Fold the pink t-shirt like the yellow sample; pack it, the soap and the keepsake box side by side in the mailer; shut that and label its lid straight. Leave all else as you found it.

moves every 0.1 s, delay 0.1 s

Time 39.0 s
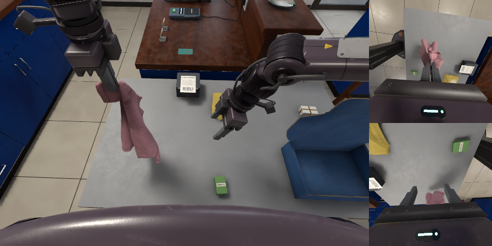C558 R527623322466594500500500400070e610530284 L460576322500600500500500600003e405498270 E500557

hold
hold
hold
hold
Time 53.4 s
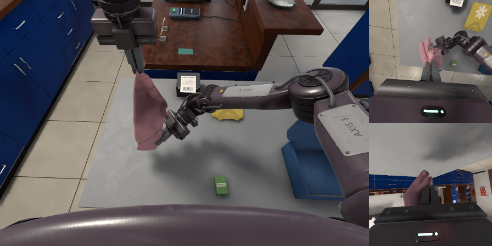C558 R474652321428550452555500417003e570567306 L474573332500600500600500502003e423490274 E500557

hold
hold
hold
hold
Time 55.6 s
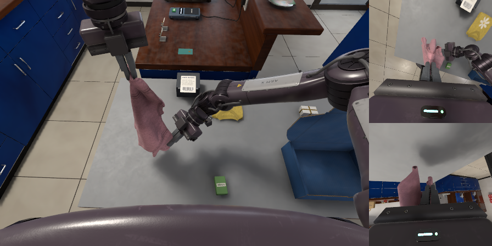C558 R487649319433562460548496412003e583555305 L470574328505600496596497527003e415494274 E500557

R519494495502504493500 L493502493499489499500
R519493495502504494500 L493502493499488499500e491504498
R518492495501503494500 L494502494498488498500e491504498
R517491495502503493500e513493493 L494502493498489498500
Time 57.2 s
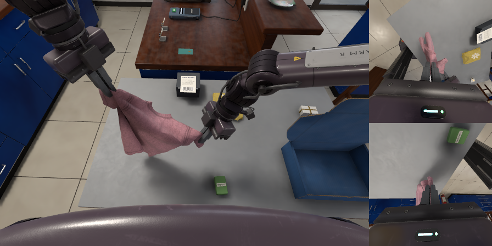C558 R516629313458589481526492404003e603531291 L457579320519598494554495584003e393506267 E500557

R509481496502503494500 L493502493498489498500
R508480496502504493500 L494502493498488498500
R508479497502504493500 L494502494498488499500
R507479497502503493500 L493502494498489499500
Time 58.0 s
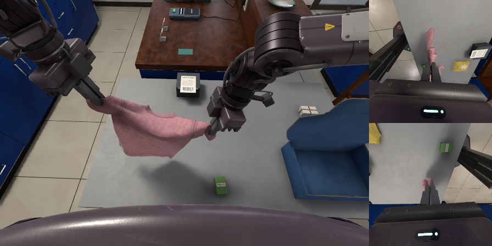C558 R522611311475597491514494401003e603518286 L451582315526596497522497598003e383515259 E500557

R502475497502503493500e489481496 L493502493498489499500
R501475497502503493500e487481496 L493502493499490499500
R499473497502504493500 L493503493499492499500
R497471497502504492500 L492503493499495499500
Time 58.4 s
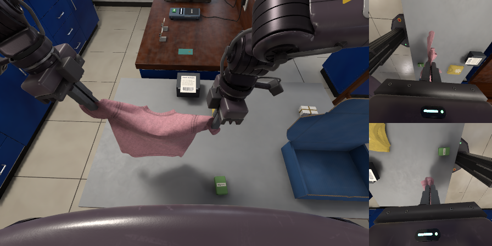C558 R522601310486599495508496400003e599510283 L448583313529596499505499600003e380520255 E500557

R497472497502504492500e479476494 L492502493
R496476497502504493500e480477492 L493502494500499500500
R498481497501503495500 L496502495
R499487498501502497500 L498501496
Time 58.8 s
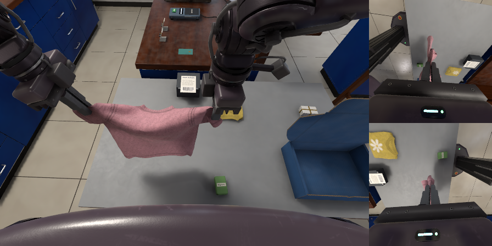C558 R521589310497600499501499400003e591500280 L444585310530595500500500600003e377525252 E500557

R501493499
L501499499
hold
hold
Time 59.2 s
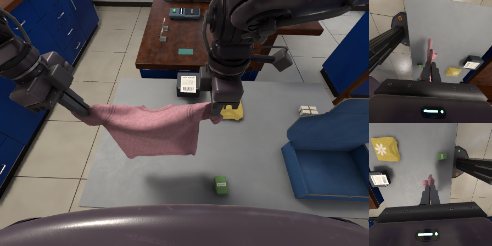C558 R520585310500600500500500400003e589498280 L443585310530595500500500600003e377526252 E500557

hold
hold
hold
L502499498
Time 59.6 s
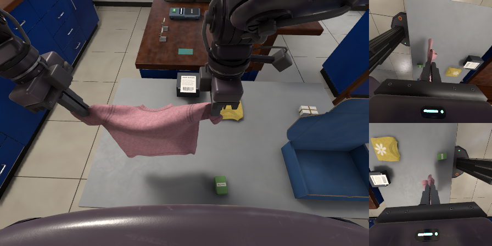C558 R520585309500600500500500400003e589498280 L443585310530595500500500600003e377526251 E500557

hold
L502499499
hold
hold
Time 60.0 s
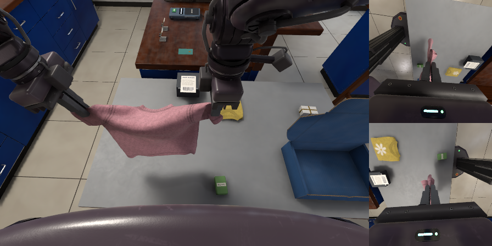C558 R520585309500600500500500400003e589498280 L443585310530595500500500600003e377526251 E500557

hold
hold
hold
hold
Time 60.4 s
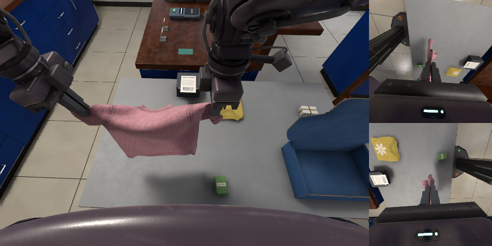C558 R520585309500600500500500400003e589498280 L444585310530595500500500600003e377526251 E500557

hold
L501500498
R502502496 L502501495
R503504492499500500500 L503503492499500500500
R504507487498500500500 L504506487498500500500
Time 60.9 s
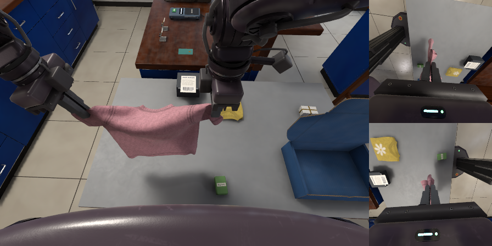C558 R521586309500600500500500400003e589498279 L444586309530595500500500600003e376526251 E500557

R505509483498500500500 L505509483497500500500
R506511480497500500500 L505512480497500500500
R507513477496500500500 L506513477497500500500
R507514476496501500500 L506513476496500500500
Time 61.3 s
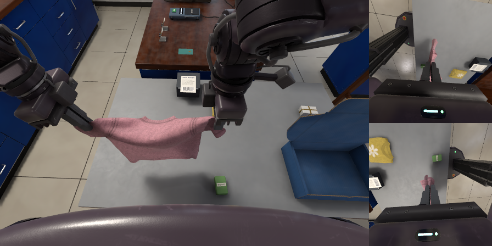C558 R522590301500600495500495400003e591500280 L445591301530595496500504600003e375530250 E500557

R506514477497500500500e506505501 L506513477496500500500
R506515479497500500500e504505502 L506515478496500500500
R506515481496500500500e504507504 L505515481497500500500
R505517485496500500500e502508507 L504517486497500501500
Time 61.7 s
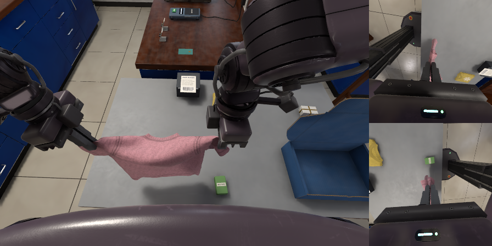C558 R525597292500600490500490400003e594503281 L448597292530595490501510599003e373535248 E500557

R504519491 L504519491497500501500
R503522498498500500500 L502521497498500500500
R501523503 L501522503498499500500
R501521508499500500500 L500522508e503500513
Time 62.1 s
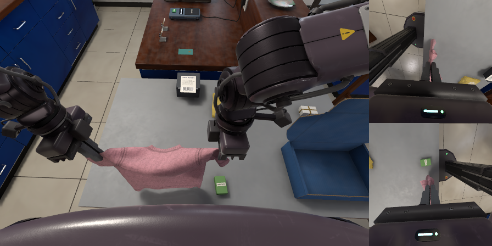C558 R526605289500599487500487401003e594507285 L448605289529595487501513599003e373537249 E500557

R501520511499500500500 L501520512500499502500e503498517
R501519514 L501518514500498502500e508493520
R501517517 L501516517500498503500e507494522
R501516518 L501516519500498503500e507497523
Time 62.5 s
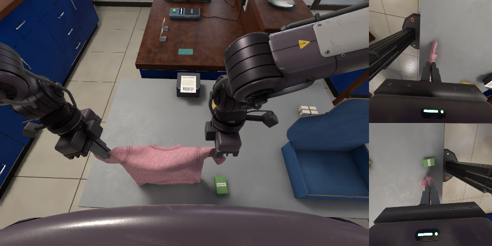C558 R526615295501599485500485401003e591511290 L448616295527595486498515599003e375535255 E500557

R501516518 L501516519500498503500
R501516519 L501515519500498503500
R501515519 L501515518500498503500e510503523
R501516519 L501515519501497503500
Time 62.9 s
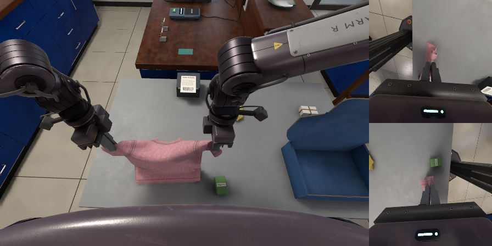C558 R526623304501599485500485401003e588515294 L449623304523596486495516599003e379534265 E500557

R501516519 L501516519501497503500
R501516518500501501500e491508508 L501516519500498503500
R501516518501502501500 L501516518500498502500
R501517519 L501516518501498502500
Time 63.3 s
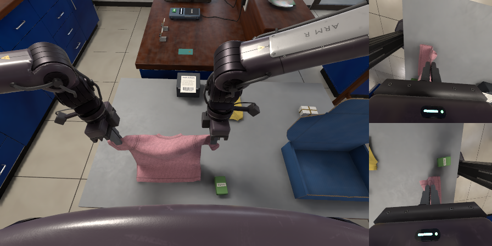C558 R526630313500599485499485401003e585520298 L449631313520597487491515598003e384535274 E500557

R501517518501502499500e493517509 L500516518501498503500e509511518
R501517518501502499500e496520509 L500517518501498503500
R501517518502502500500e494519508 L501517518501498503500
R500517518502502500500e491517508 L501517518502498503500
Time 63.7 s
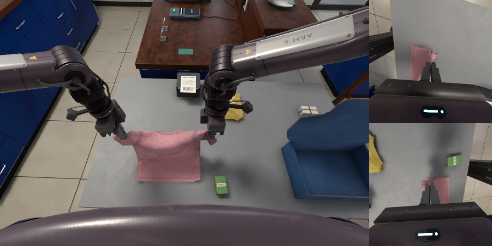C558 R526638321500599486496486401003e582526301 L449638321517598488487514598003e388538281 E500557

R501517518501503500500e492520508 L501517518502498503500
R501517518501502500500e495522507 L501517518501498502500
R501517518502502500500 L501516518501498502500
R501517518502503500500 L501516518501497503500
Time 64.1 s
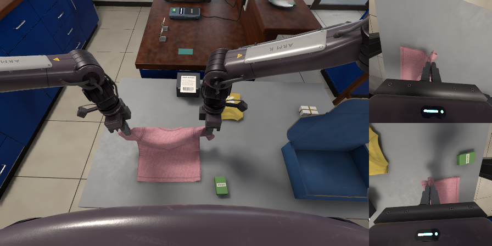C558 R526646330500599488493488401003e579534304 L449646330513599490484512598003e394541288 E500557

R501517518502502500500 L500517518501497503500
R500517518502501500500e490518505 L500517518502498503500
R500518518503501500500e493522504 L500518517503497503500
R500518517504501500500 L501518517503496504500
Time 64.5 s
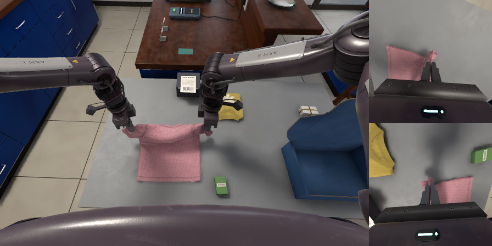C558 R526654338500600490490490401003e575541306 L449654338509599492480509598003e401544294 E500557

R501518517504501500500 L501518517503496504500e520510514
R501518517504501500500 L501518517503497504500
R501519516504500500500e490522503 L500519517503497504500
R501519516504500500500e492525501 L500519516503497503500
